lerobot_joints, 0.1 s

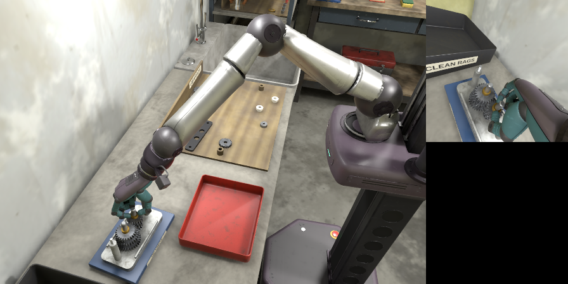R joints -6 64 36 71 -57 20 40, 654 343 944, -8 16 -98, 91 43 0, 8, tips 17 30 106, 18 61 108, 7 44 68, -10 41 60, -22 41 55. Torso joints 772. Base. Camera 357 810 1697, 13 -72 -68, -98 -20 1
{"j1.pos": -5.7, "j2.pos": 64.2, "j3.pos": 36.1, "j4.pos": 71.4, "j5.pos": -56.9, "j6.pos": 19.6, "j7.pos": 40.4, "grip.pos": 8, "thumb_x.pos": 17.4, "thumb_y.pos": 30.0, "thumb_z.pos": 106.3, "index_x.pos": 18.2, "index_y.pos": 60.9, "index_z.pos": 108.0, "middle_x.pos": 6.6, "middle_y.pos": 44.3, "middle_z.pos": 67.6, "ring_x.pos": -10.3, "ring_y.pos": 41.0, "ring_z.pos": 60.4, "little_x.pos": -21.8, "little_y.pos": 40.5, "little_z.pos": 55.0, "t1.pos": 772.3, "forward.pos": 0.0, "left.pos": 0.0, "turn_left.pos": 0.0}

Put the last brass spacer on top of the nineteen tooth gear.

{"j1.pos": -5.9, "j2.pos": 64.4, "j3.pos": 35.6, "j4.pos": 71.4, "j5.pos": -57.0, "j6.pos": 19.2, "j7.pos": 40.7, "grip.pos": 5, "thumb_x.pos": 17.1, "thumb_y.pos": 30.8, "thumb_z.pos": 105.7, "index_x.pos": 18.3, "index_y.pos": 57.5, "index_z.pos": 106.7, "middle_x.pos": 6.6, "middle_y.pos": 44.3, "middle_z.pos": 67.1, "ring_x.pos": -10.4, "ring_y.pos": 41.2, "ring_z.pos": 60.2, "little_x.pos": -21.4, "little_y.pos": 40.5, "little_z.pos": 55.2, "t1.pos": 772.3, "forward.pos": -0.2, "left.pos": 0.0, "turn_left.pos": 0.0}
